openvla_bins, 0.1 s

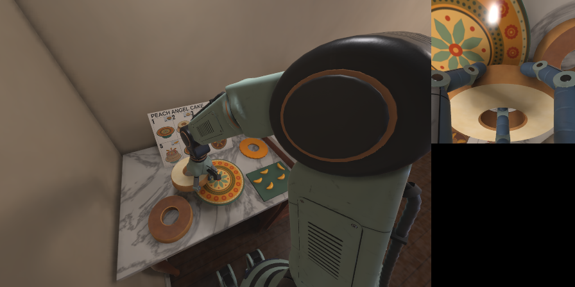R -60 154 602, -1 73 69, -96 20 -21, 54, tips 0 -33 145, 29 18 146, -33 18 147. Base. Camera 650, 0 -72 -69

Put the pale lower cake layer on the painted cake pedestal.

147 131 127 128 129 128 70 128 128 128 128 128 128 128 128 128 128 128 128
